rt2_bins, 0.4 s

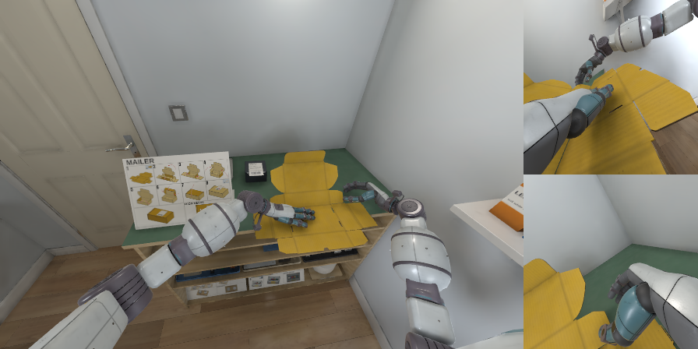R 682 -541 924, 47 76 -44, 85 -53 0, 56, tips 21 20 153, 30 96 154, 5 96 155. L 606 -219 838, 3 -24 -97, -3 97 -24, 35, tips 73 -128 92, 38 -178 119, 7 -190 125. Base. Camera 148 -15 1530, 77 -14 -62, -18 -98 0

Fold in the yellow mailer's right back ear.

0 140 133 128 128 128 128 134 128 128 128 128 128 128 128 128 128 142 133 128 128 128 128 212 128 128 128 128 128 127 128 128 128 128 128 128
